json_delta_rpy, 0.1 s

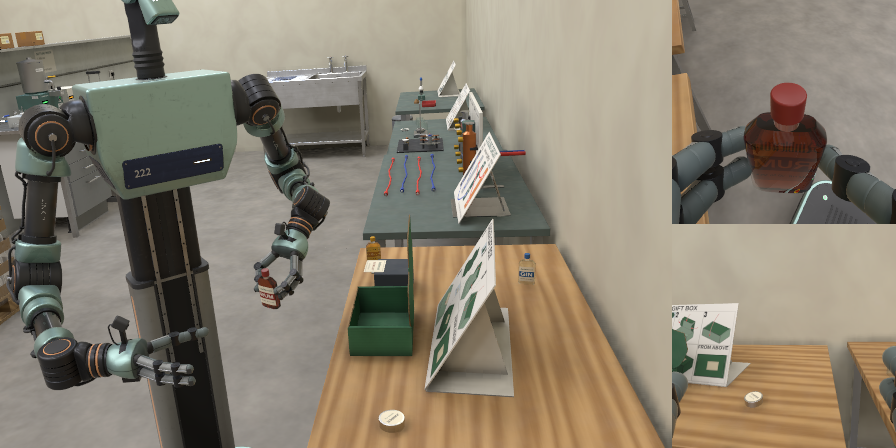R 502 -132 1042, 50 87 0, 87 -50 0, 126, tips 0 -75 146, 12 74 147, -12 74 147. L 293 119 1018, 35 -71 -61, -89 -46 3, 42, tips 0 30 145, 12 -29 146, -12 -29 146. Base. Camera 1491 -396 1599, -82 48 -32, 53 85 -7

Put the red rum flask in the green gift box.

{"left": {"position": {"x": -3.2, "y": 20.4, "z": -8.3}, "rotation": {"roll": 3.8, "pitch": 4.2, "yaw": 0.2}, "grip": 0.21}}
